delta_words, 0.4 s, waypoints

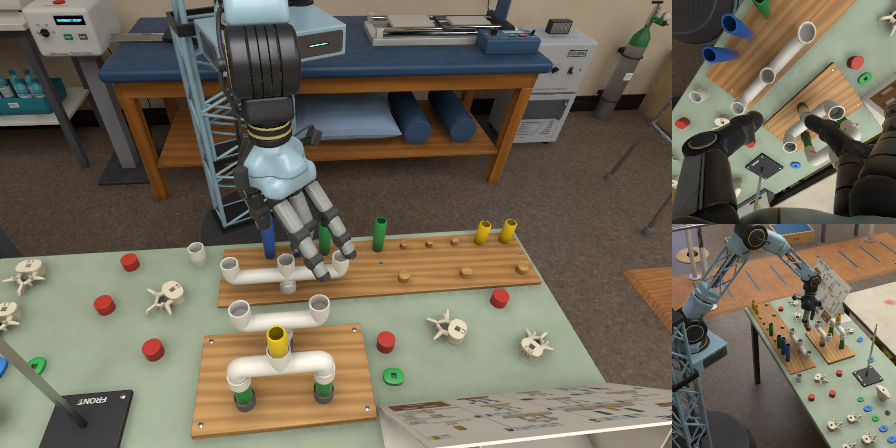R -83 471 483, 0 100 -2, 75 -2 -66, 55, tips 0 -40 176, 30 124 157, 0 38 178, -30 125 157. Base. Camera 1421, 2 69 73, 100 -2 0

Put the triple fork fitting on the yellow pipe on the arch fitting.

R left 3 down 71 away 48 tipaway 1 open 1t500499500i500499501m500500500r500500500 B500500500
